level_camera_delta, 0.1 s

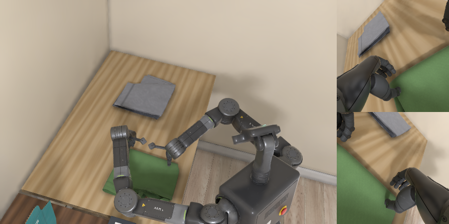R 125 1379 973, -2 100 -9, 13 9 99, 38, tips 15 20 124, 21 74 126, 4 73 125, -13 74 121, -28 76 109. L -70 1379 1029, -3 100 -9, -27 -9 -96, 38, tips 15 -20 124, 21 -73 125, 4 -73 125, -13 -74 122, -28 -76 109. Base. Camera 1424, 6 73 68, 100 -9 0

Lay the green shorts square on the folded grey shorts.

R500508501500501500500t500500501i500500500m500500500r500500500l500500500 L501508500499500499501t500500500i500500500m500500500r500500500l500500500 B500500500
